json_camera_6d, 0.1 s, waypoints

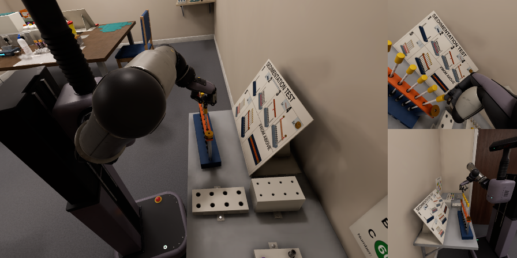R 40 -75 624, 11 73 68, 99 -9 -6, 0, tips 17 37 67, 15 37 103, 5 37 63, -8 34 56. Base. Camera 1437, -9 -73 -67
{"arm": {"position": [0.040, -0.075, 0.624], "rotation": [-0.012, -0.682, 0.732, 0.994, -0.086, -0.064], "gripper": 0.000, "thumb": [0.017, 0.037, 0.067], "index": [0.015, 0.037, 0.103], "middle": [0.005, 0.037, 0.063], "ring": [-0.008, 0.034, 0.056]}, "base": [0.000, 0.000, 0.000]}

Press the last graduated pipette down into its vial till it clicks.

{"arm": {"position": [0.041, -0.063, 0.633], "rotation": [-0.020, -0.674, 0.739, 0.995, -0.082, -0.048], "gripper": 0.000, "thumb": [0.017, 0.037, 0.068], "index": [0.014, 0.041, 0.105], "middle": [0.005, 0.036, 0.062], "ring": [-0.008, 0.034, 0.056]}, "base": [0.000, 0.000, 0.001]}
